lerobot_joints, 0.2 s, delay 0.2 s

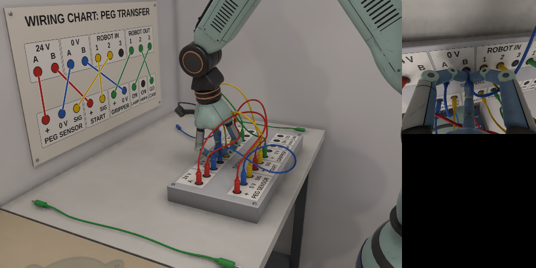R joints 19 23 109 -13 44 120, 388 -190 62, -13 -18 -98, -60 -77 22, 8, tips 0 -12 133, 10 5 132, -11 6 132. Torso joints 255. Base. Camera 139 612 436, 33 -87 -36, -94 -35 -1
{"j1.pos": 18.5, "j2.pos": 22.7, "j3.pos": 109.4, "j4.pos": -13.3, "j5.pos": 44.4, "j6.pos": 119.7, "grip.pos": 5, "thumb_x.pos": 0.0, "thumb_y.pos": -12.4, "thumb_z.pos": 133.2, "index_x.pos": 9.6, "index_y.pos": 5.3, "index_z.pos": 132.1, "middle_x.pos": -10.6, "middle_y.pos": 6.2, "middle_z.pos": 132.1, "t1.pos": 255.0, "forward.pos": 0.0, "left.pos": 0.0, "turn_left.pos": 0.0}

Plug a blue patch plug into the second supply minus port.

{"j1.pos": 18.5, "j2.pos": 23.7, "j3.pos": 109.4, "j4.pos": -13.6, "j5.pos": 43.5, "j6.pos": 120.0, "grip.pos": 0, "thumb_x.pos": 0.0, "thumb_y.pos": -2.9, "thumb_z.pos": 126.7, "index_x.pos": 0.1, "index_y.pos": 0.3, "index_z.pos": 125.0, "middle_x.pos": -1.1, "middle_y.pos": 0.3, "middle_z.pos": 125.5, "t1.pos": 254.9, "forward.pos": 0.0, "left.pos": -0.1, "turn_left.pos": 0.0}
